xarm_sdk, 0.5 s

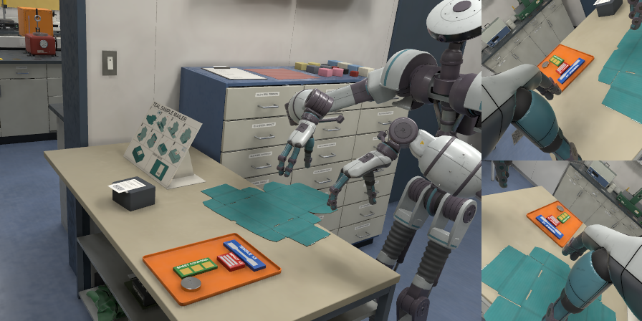R 562 -156 203, 0 -1 -100, 95 30 0, 119, tips 21 -12 152, 30 128 154, 6 129 154. L 575 142 206, -2 0 -100, -97 25 2, 119, tips 22 12 152, 30 -128 154, 6 -129 154. Base. Camera 1571 1039 759, -51 -79 -33, -85 51 9
right.set_servo_cartesian([561.7, -155.7, 202.9, 179.9, 0.4, 107.3])
right.set_gripper_position(850)
right.move_thumb(21.4, -12.2, 152.3)
right.move_index(29.9, 128.1, 154.1)
right.move_middle(5.8, 128.6, 154.5)
left.set_servo_cartesian([574.5, 142.0, 205.5, 178.8, -0.1, -104.5])
left.set_gripper_position(850)
left.move_thumb(21.6, 12.2, 152.3)
left.move_index(29.9, -128.1, 154.1)
left.move_middle(5.8, -128.6, 154.4)
base.move(0.0, 0.0, 0.0)

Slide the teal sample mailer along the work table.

right.set_servo_cartesian([518.9, -191.3, 162.5, 177.1, -0.9, 125.7])
right.set_gripper_position(590)
right.move_thumb(21.6, 7.9, 153.4)
right.move_index(29.9, 107.7, 154.8)
right.move_middle(5.8, 108.2, 154.4)
left.set_servo_cartesian([631.9, 56.5, 172.8, 170.3, -0.3, -101.6])
left.set_gripper_position(590)
left.move_thumb(21.8, -7.9, 153.4)
left.move_index(29.8, -107.7, 154.8)
left.move_middle(5.9, -108.1, 154.4)
